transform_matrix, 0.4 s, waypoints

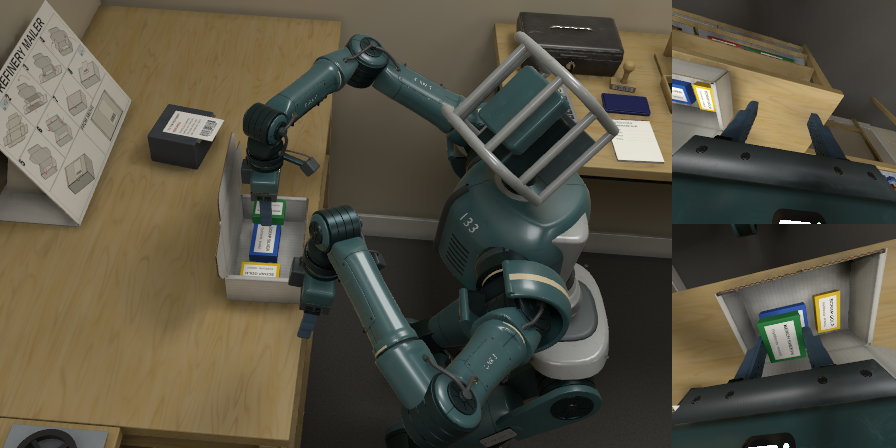R 488 -35 969, 0 0 -100, 0 100 0, 49. L 394 237 1007, 20 -1 -98, 0 100 -1, 70. Base. Camera 340 1041 2050, 1 -70 -72, -100 -5 3
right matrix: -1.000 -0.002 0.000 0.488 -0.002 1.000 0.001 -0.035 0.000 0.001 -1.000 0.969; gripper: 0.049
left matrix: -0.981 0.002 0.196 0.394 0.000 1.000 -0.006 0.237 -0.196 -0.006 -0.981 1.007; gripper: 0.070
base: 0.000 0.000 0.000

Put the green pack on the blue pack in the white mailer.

right matrix: -1.000 -0.001 0.003 0.491 -0.001 1.000 -0.001 -0.035 -0.003 -0.001 -1.000 0.960; gripper: 0.042
left matrix: -0.981 0.002 0.196 0.394 0.000 1.000 -0.007 0.236 -0.196 -0.007 -0.981 1.007
